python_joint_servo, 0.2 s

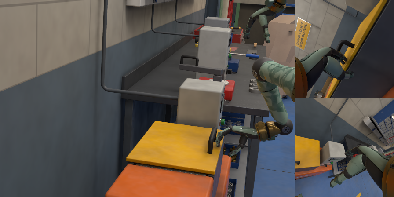R joints 142 -7 71 47 115 85 -129, 443 24 1286, 0 0 -100, 100 0 0, 81, tips 13 -10 103, 18 89 104, 3 90 105. L joints 97 -13 30 101 -108 -99 158, 383 164 933, 19 56 -81, -67 -53 -52, 36, tips 13 -15 104, 17 -65 105, 4 -63 105. Torso joints 771. Camera -689 1159 1459, 82 -52 -25, -52 -85 7
right.servo_j([2.472, -0.117, 1.231, 0.828, 2.006, 1.482, -2.260])
right.gripper.move(0.081)
right.move_thumb(0.013, -0.010, 0.103)
right.move_index(0.018, 0.089, 0.104)
right.move_middle(0.003, 0.090, 0.105)
left.servo_j([1.691, -0.222, 0.531, 1.768, -1.890, -1.729, 2.751])
left.gripper.move(0.036)
left.move_thumb(0.013, -0.015, 0.104)
left.move_index(0.017, -0.065, 0.105)
left.move_middle(0.004, -0.063, 0.105)
torso.move(0.771)

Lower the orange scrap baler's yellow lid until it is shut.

right.servo_j([2.465, -0.127, 1.231, 0.804, 2.006, 1.486, -2.273])
left.servo_j([1.681, -0.219, 0.524, 1.757, -1.898, -1.719, 2.745])
left.gripper.move(0.035)
left.move_index(0.018, -0.063, 0.105)
torso.move(0.770)
